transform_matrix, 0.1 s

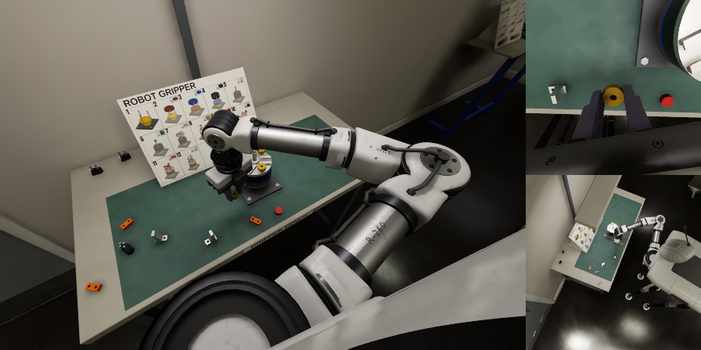R 591 -74 965, 0 0 -100, 43 -90 0, 25. Base. Head -21 51. Camera 241 -27 1470, 59 -22 -78, -36 -93 0
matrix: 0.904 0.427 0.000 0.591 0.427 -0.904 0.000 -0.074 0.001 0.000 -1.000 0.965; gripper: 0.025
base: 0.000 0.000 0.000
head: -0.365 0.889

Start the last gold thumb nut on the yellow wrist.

matrix: 0.604 0.797 -0.001 0.608 0.797 -0.604 0.002 -0.081 0.001 -0.002 -1.000 0.977; gripper: 0.000
